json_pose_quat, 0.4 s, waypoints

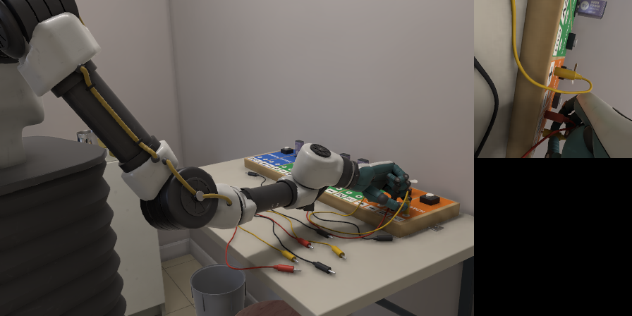R 550 -542 907, 5 -88 -47, 100 3 5, 0, tips 15 36 106, 19 56 108, 7 45 62, -11 44 56, -22 42 51. Base. Camera -292 -756 1261, 76 59 -28, 60 -80 -5
{"arm": {"position": [0.550, -0.542, 0.907], "rotation": [0.382, 0.607, 0.607, -0.342], "gripper": 0.000, "thumb": [0.015, 0.036, 0.106], "index": [0.019, 0.056, 0.108], "middle": [0.007, 0.045, 0.062], "ring": [-0.011, 0.044, 0.056], "little": [-0.022, 0.042, 0.051]}, "base": [0.000, 0.000, 0.000]}

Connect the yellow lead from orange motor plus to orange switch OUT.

{"arm": {"position": [0.548, -0.542, 0.894], "rotation": [0.379, 0.607, 0.609, -0.343], "thumb": [0.020, 0.056, 0.094], "index": [0.023, 0.037, 0.095], "middle": [0.007, 0.045, 0.063]}}
